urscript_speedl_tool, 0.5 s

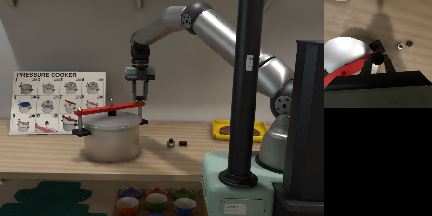R -83 291 1393, 0 100 0, 97 0 26, 30. Base. Camera 498, 0 23 97, 100 -2 0

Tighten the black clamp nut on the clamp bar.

speedl(in_tool([0.001, 0.000, 0.000, 0.00, 0.00, 2.22]), a=5)
rq_move(204)
set_base([0.000, 0.000, 0.000])
